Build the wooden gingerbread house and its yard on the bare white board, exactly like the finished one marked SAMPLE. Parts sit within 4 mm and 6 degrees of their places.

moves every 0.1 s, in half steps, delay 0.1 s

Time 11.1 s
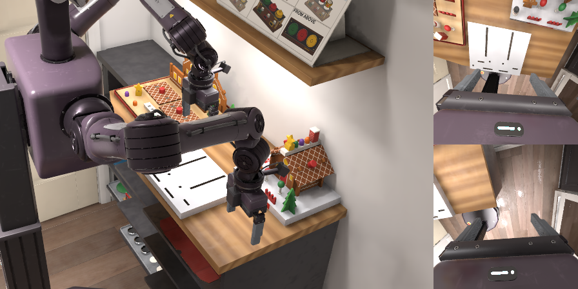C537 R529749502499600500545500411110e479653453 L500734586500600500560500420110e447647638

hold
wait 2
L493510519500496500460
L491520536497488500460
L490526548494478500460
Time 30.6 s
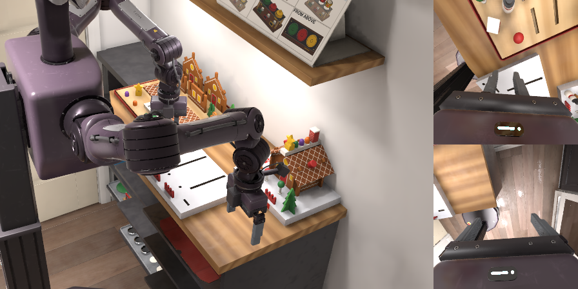C537 R529749502499600500545500411110e478654453 L477774633501600494600499496033e421676677

L490494603510532501500
L491496596509526503500
L493500579506514500500e479494505
L494502558503506500500
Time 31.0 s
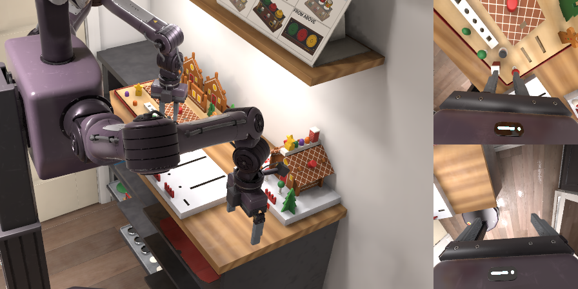C537 R529749502499600500545500411110e478654453 L476773654500600500597500478033e413674679

L497502541503502500500
L496502524
hold
hold
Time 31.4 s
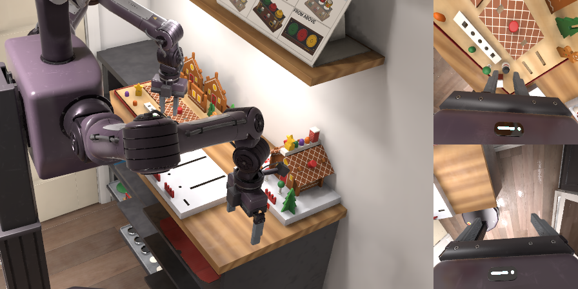C537 R529749502499600500545500411110e478654453 L475774660500600501597501477033e411675680

hold
L500514500
L500530500499500499500
L499538499
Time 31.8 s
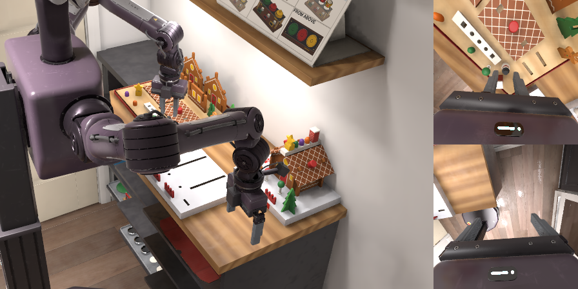C537 R529749502499600500545500411110e478654453 L476777660500600500597500477033e412676680

L497536500
L499530499e509526503
L499522499e506524503
L497512500e500514503
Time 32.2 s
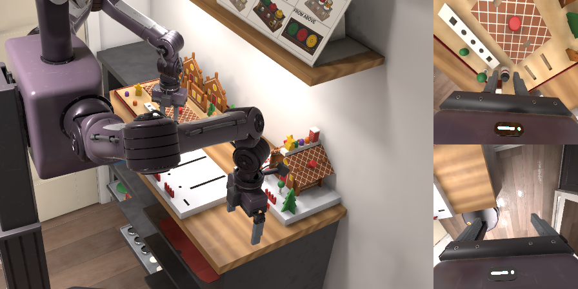C537 R529749502499600500545500411110e478654453 L476784660500600500597500477033e413681680

hold
hold
L497498500501500499468
hold
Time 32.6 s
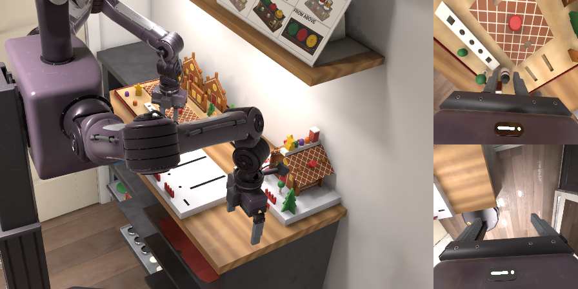C537 R529749502499600500545500411110e478654453 L476785660501600501597500477033e413681681

hold
hold
hold
hold
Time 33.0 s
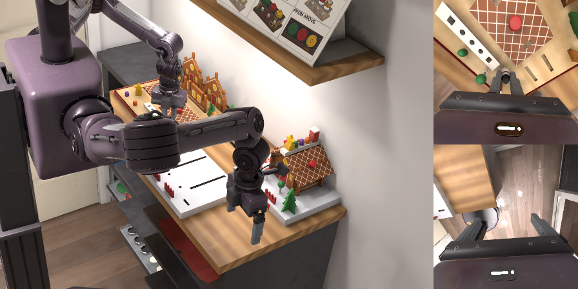C537 R529749502499600500545500411110e478654453 L476785660501600501597499477018e412681681

hold
L497488500
L497474500
L496460493
L493450482
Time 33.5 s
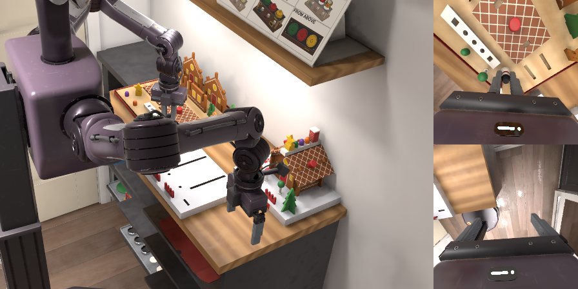C537 R529749502499600500545500411110e478654453 L475780659501600501597499477018e411680681

L488440463
L483438445499498501500
L477462428
L474492414e529490489
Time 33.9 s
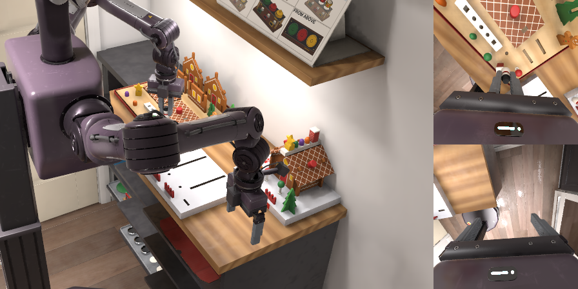C537 R529749502499600500545500411110e478654453 L472768648501600500597499478018e410676680

L471512406e539494488
L470520402500498500500e551502485
L470524402e559508482
L470522404e565510476
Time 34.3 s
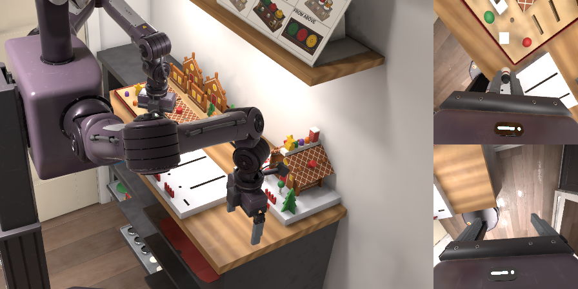C537 R529749502499600500545500411110e478654453 L466772626500600501598500478018e421676677

L473520416497500500500e562510470
L477516428
L483512448
L488508466
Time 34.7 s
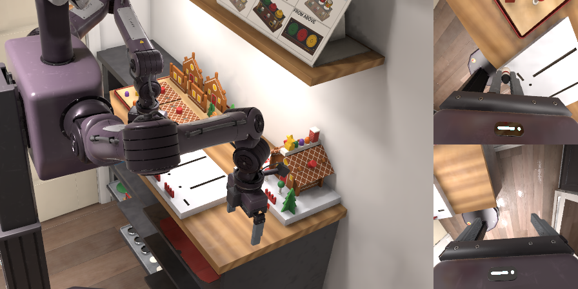C537 R529749502499600500545500411110e478654453 L462776610500600500598500479018e433678671

L491504483
hold
hold
hold
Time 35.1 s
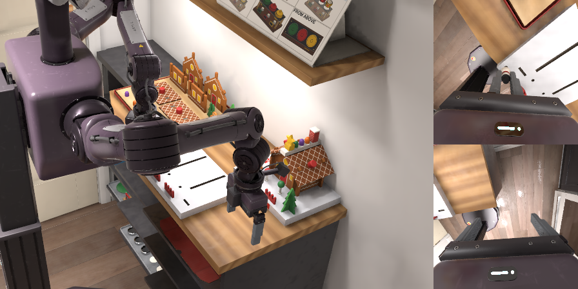C537 R529749502499600500545500411110e478654453 L461777608500600500598500479018e434678670

L499498501
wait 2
L497498503
hold
L499500501
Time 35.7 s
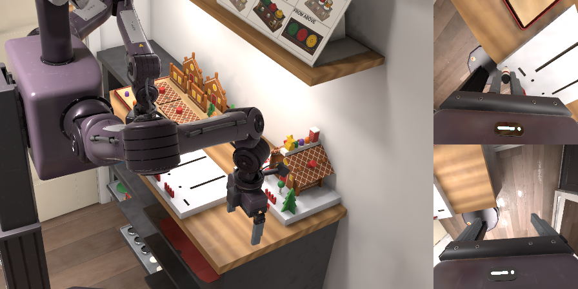C537 R529749502499600500545500411110e478654453 L461777609500600500598500478018e434678670

hold
hold
L497508500
L497516500
L497518500500498497500
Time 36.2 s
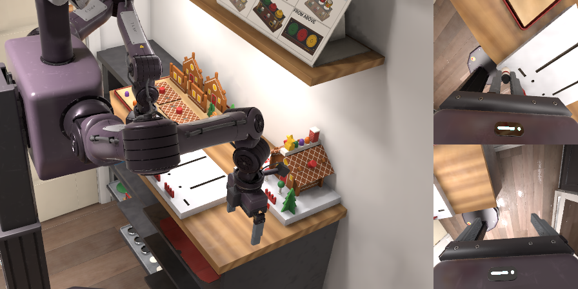C537 R529749502499600500545500411110e478654453 L461779608500600500598500478018e435679670

L497516500
L497514500500500500500
L497512500
L497508500
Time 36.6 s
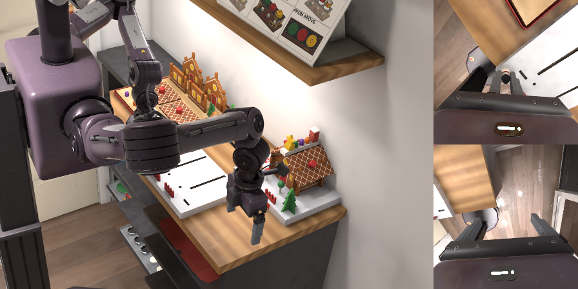C537 R529749502499600500545500411110e478654453 L461782608501600500598499479018e436681670

hold
hold
L497500500500500500510
hold
hold
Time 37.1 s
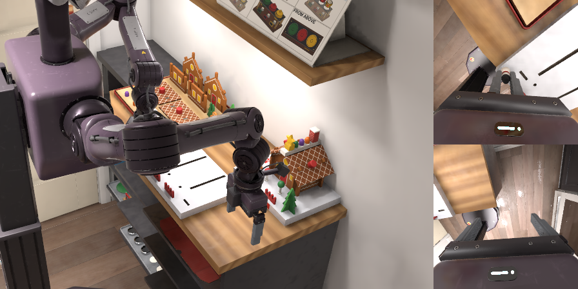C537 R529749502499600500545500411110e478654453 L461782608501600500598499479018e436682670

hold
hold
hold
L499486501
L500464506
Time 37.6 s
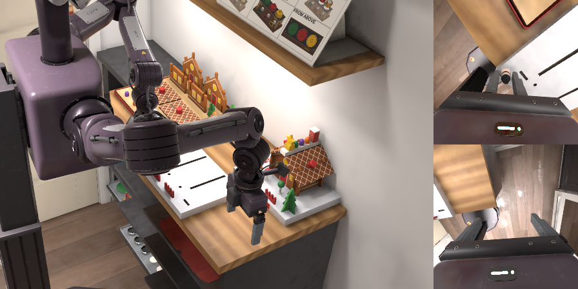C537 R529749502499600500545500411110e478654453 L461782608500600500598500479028e436681670

L509450520499496499500
L522448541496492499500
L538460561493484499492
L548480577489476497500e438498530
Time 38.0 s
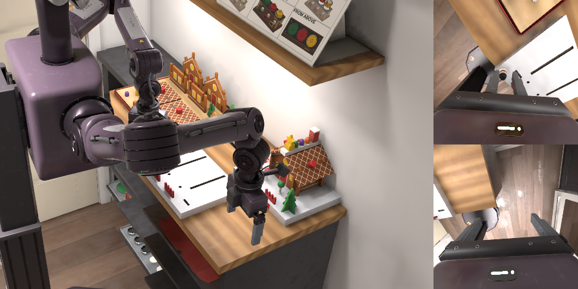C537 R529749502499600500545500411110e478654453 L465772614501600498599498484028e425677675

L554492585486472497500e444502524
L556496584486472497500
L554496582486472497500
L554496582486470497500
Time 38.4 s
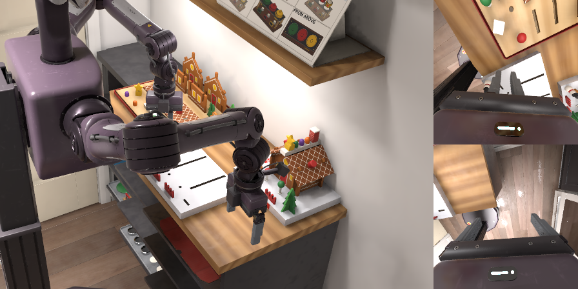C537 R529749502499600500545500411110e478654453 L478770633504599488600496505020e415678679

L554496582489470497500
L554498582489472497500
L556496581487472496500
L557496582487470496500e518504495
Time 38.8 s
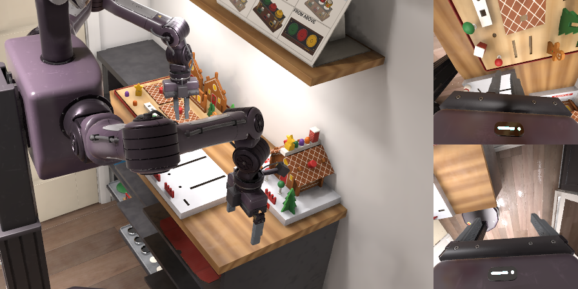C537 R529749502499600500545500411110e478654453 L490769651509597479596497527020e414681680

L556496584487470499500
L558494586487470496500
L554498579490476496500
L544500567494486497500
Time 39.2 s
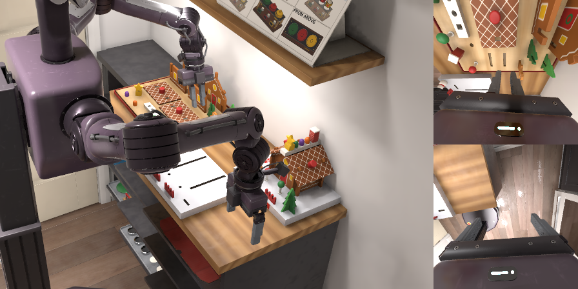C537 R529749502499600500545500411110e478654453 L503769670517595472588499548020e421683678

L532502550497494500500
L521502536500498500500
L512500522
hold
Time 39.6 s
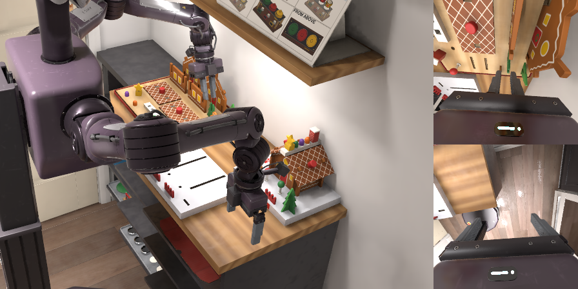C537 R529749502499600500545500411110e478654453 L510769680518594471585500552020e429684675

L497500500
hold
hold
hold
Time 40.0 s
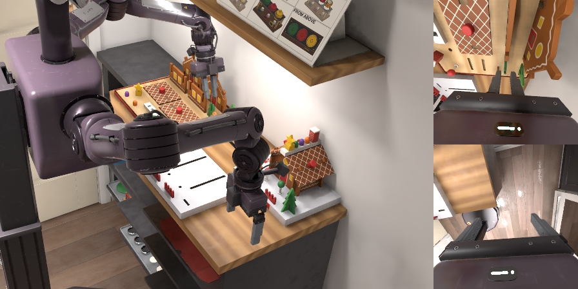C537 R529749502499600500545500411110e478654453 L511769681518594471585499552020e429684675

hold
L496500496
hold
hold
hold
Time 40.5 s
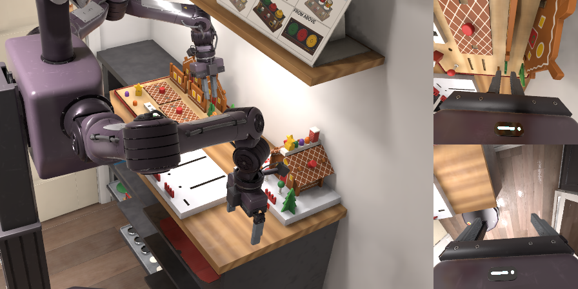C537 R529749502499600500545500411110e478654453 L510770681518594471585499552020e428684675

L501512496500498500500
L503526491
L503534489
L504532490
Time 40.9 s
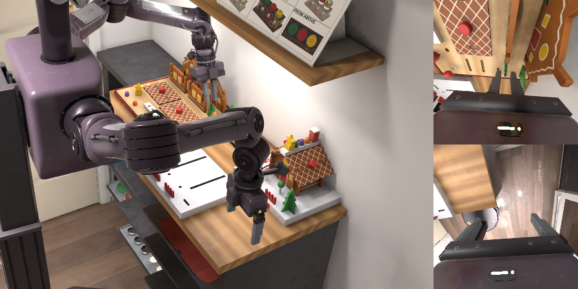C537 R529749502499600500545500411110e478654453 L511775679518594471585500553020e430687674

L503526491
L500518494
L498508496
hold
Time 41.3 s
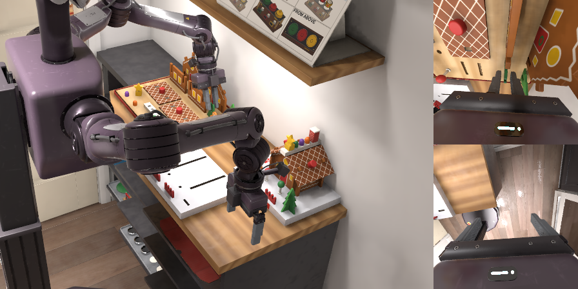C537 R529749502499600500545500411110e478654453 L512779678518594471585500553020e431689674

hold
L497500500500500500480
hold
hold
hold
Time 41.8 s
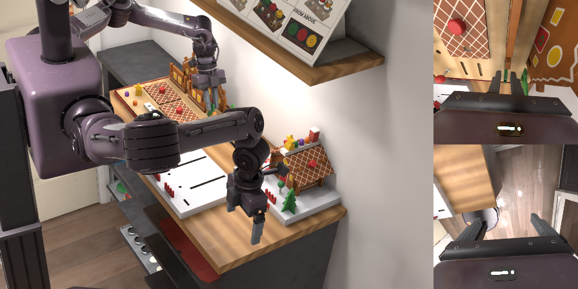C537 R529749502499600500545500411110e478654453 L512779678518594471585500553020e431689674

hold
hold
L497496500
L497486500
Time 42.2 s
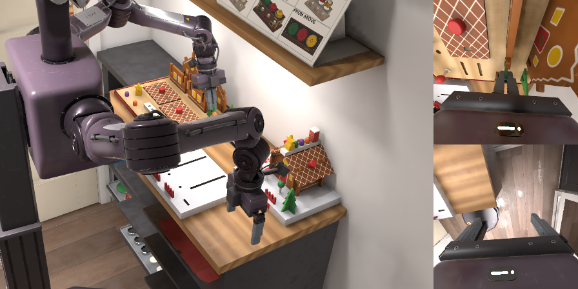C537 R529749502499600500545500411110e478654453 L512779678518594471585500553006e431689674

L494474500
L484464496
L472456492e472472512
L456450483
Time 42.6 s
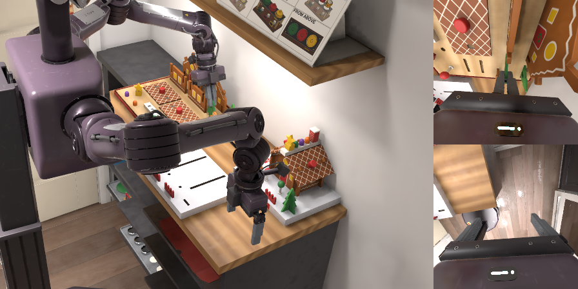C537 R529749502499600500545500411110e478654453 L510773677518594472585499553006e426685676

L443448470
L437462448
L439482425
L450490411
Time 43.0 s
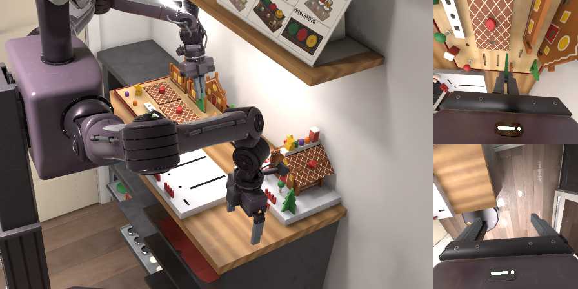C537 R529749502499600500545500411110e478654453 L498764668519594472585499553006e411682681

L464490405
L474490400e493496502
L479492400e508494497
L486498398e521500495
